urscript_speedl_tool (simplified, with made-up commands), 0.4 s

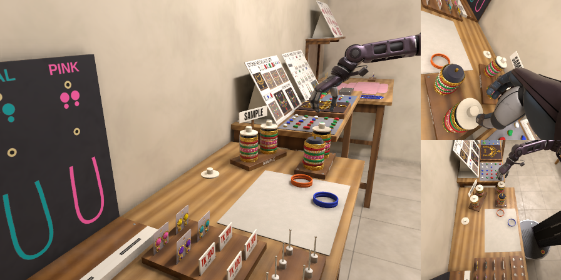R 391 259 1056, 0 100 -1, -100 0 -9, 37, tips 13 15 105, 17 64 105, 3 64 105, -11 64 102, -23 65 92. Base. Camera 454, -1 32 95, 100 4 0

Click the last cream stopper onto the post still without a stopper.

speedl(in_tool([0.001, 0.001, 0.000, 0.00, 0.00, 0.00]), a=5)
rq_move(138)
set_thumb([0.000, 0.000, 0.000])
set_index([0.000, 0.000, 0.000])
set_middle([0.000, 0.000, 0.000])
set_ring([0.000, 0.000, 0.000])
set_little([0.000, 0.000, 0.000])
set_base([-0.011, -0.029, 0.137])
